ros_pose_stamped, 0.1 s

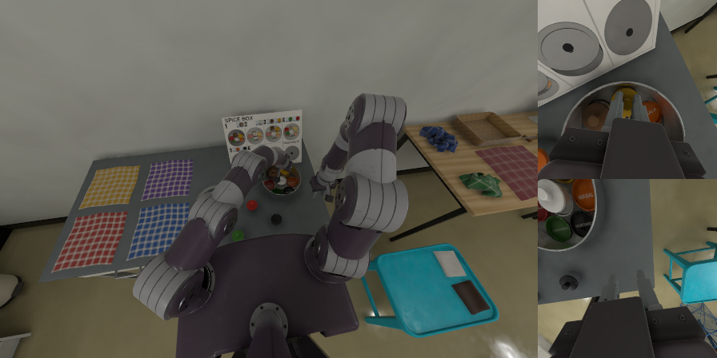R 339 -295 953, 1 0 -100, -1 -100 0, 34. L 556 -200 876, 35 -28 -90, -62 -78 0, 18. Base. Head -10 58. Camera 11 -14 1674, 52 -9 -85, -17 -99 0
right_pose: {position: {x: 0.3387, y: -0.2951, z: 0.9531}, orientation: {x: 1.000, y: -0.003, z: 0.003, w: 0.001}}
right_gripper: {position: 0.0338}
left_pose: {position: {x: 0.5564, y: -0.1998, z: 0.8757}, orientation: {x: 0.919, y: -0.321, z: 0.216, w: 0.075}}
left_gripper: {position: 0.0179}
base: {forward: 0.0000, left: 0.0000, turn_left: 0.000}
head: {pan: -0.173, tilt: 1.012}

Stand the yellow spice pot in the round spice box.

right_pose: {position: {x: 0.3388, y: -0.2950, z: 0.9531}, orientation: {x: 1.000, y: -0.003, z: 0.003, w: 0.001}}
left_pose: {position: {x: 0.5565, y: -0.2006, z: 0.8734}, orientation: {x: 0.919, y: -0.321, z: 0.216, w: 0.075}}
left_gripper: {position: 0.0110}
